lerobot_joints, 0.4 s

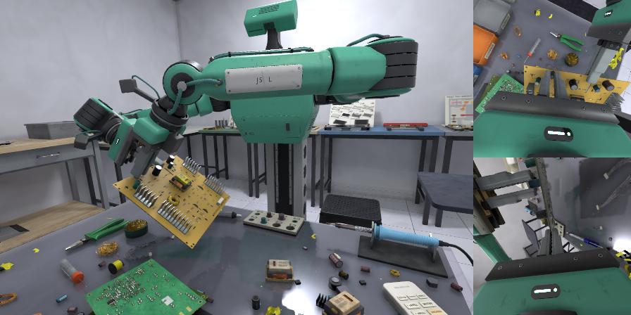R joints 66 48 -63 95 120 -71 29, 593 -142 202, -14 79 -60, 9 -59 -80, 2. L joints 91 15 -91 78 105 -54 -21, 676 -108 214, 10 -59 -80, -98 -18 1, 9. Torso joints 562. Base. Camera 1018 289 333, -88 -43 -21, -43 90 -5
{"right_j1.pos": 65.5, "right_j2.pos": 47.8, "right_j3.pos": -62.7, "right_j4.pos": 94.8, "right_j5.pos": 119.9, "right_j6.pos": -71.4, "right_j7.pos": 28.6, "right_grip.pos": 2, "left_j1.pos": 91.1, "left_j2.pos": 15.2, "left_j3.pos": -91.3, "left_j4.pos": 77.7, "left_j5.pos": 104.5, "left_j6.pos": -54.2, "left_j7.pos": -21.5, "left_grip.pos": 8, "t1.pos": 561.7, "forward.pos": 0.0, "left.pos": 0.0, "turn_left.pos": 0.0}

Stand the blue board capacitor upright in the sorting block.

{"right_j1.pos": 65.3, "right_j2.pos": 47.9, "right_j3.pos": -62.5, "right_j4.pos": 94.8, "right_j5.pos": 120.3, "right_j6.pos": -71.2, "right_j7.pos": 28.2, "right_grip.pos": 0, "left_j1.pos": 91.3, "left_j2.pos": 15.7, "left_j3.pos": -91.1, "left_j4.pos": 78.1, "left_j5.pos": 104.7, "left_j6.pos": -54.5, "left_j7.pos": -21.4, "left_grip.pos": 0, "t1.pos": 561.8, "forward.pos": -0.1, "left.pos": 0.0, "turn_left.pos": 0.0}
